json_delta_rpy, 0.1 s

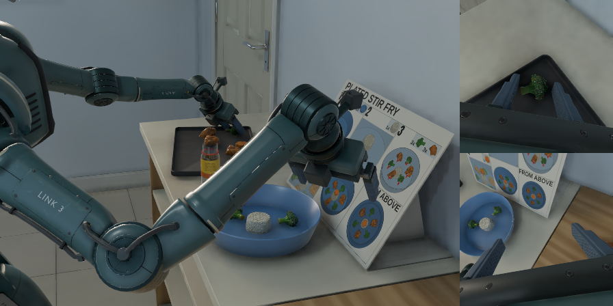R 604 -301 220, 47 44 -76, 67 -74 -1, 110. L 687 557 24, 59 33 -74, 50 -87 1, 54. Base. Camera 193 -1068 611, 27 89 -37, 96 -28 1

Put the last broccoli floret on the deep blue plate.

{"left": {"grip": 0.45}}
